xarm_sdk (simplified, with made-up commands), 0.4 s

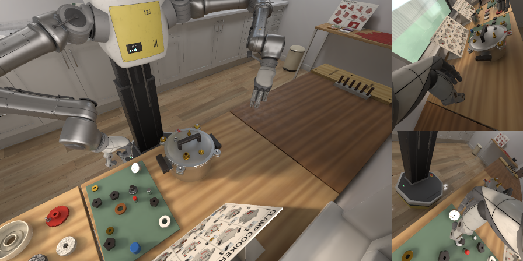R 451 -313 115, 4 -14 -99, -26 96 -15, 19, tips 16 26 122, 17 76 124, 7 47 80, -11 43 71. L 602 270 232, 0 0 -100, -57 82 0, 32, tips 15 -27 135, 26 -74 136, 7 -75 136, -11 -43 71. Base. Camera 956 -342 703, -55 44 -71, 61 79 2
right.set_servo_cartesian([451.5, -312.5, 114.8, -171.4, 0.0, -165.0])
right.set_gripper_position(158)
right.move_thumb(15.7, 26.2, 122.4)
right.move_index(17.1, 76.1, 123.8)
right.move_middle(6.6, 47.2, 79.9)
right.move_ring(-11.1, 43.1, 70.9)
left.set_servo_cartesian([602.5, 269.9, 231.8, -179.7, 0.0, -144.9])
left.set_gripper_position(260)
left.move_thumb(14.6, -26.7, 134.5)
left.move_index(25.6, -74.3, 135.9)
left.move_middle(7.0, -74.8, 135.5)
left.move_ring(-10.8, -43.4, 71.4)
base.move(0.0, 0.0, 0.0)

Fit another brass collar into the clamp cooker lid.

right.set_servo_cartesian([441.6, -408.3, 78.1, -173.2, -0.1, -177.9])
right.set_gripper_position(153)
right.move_thumb(15.7, 25.8, 122.1)
right.move_index(16.8, 76.2, 123.8)
right.move_middle(6.6, 47.1, 79.7)
right.move_ring(-11.1, 43.1, 71.0)
left.set_servo_cartesian([602.6, 269.5, 232.0, -179.8, 0.0, -144.9])
left.set_gripper_position(259)
left.move_thumb(14.4, -26.8, 134.5)
left.move_middle(7.0, -74.7, 135.5)
left.move_ring(-10.8, -43.4, 71.5)
base.move(-0.1, -0.1, 0.0)
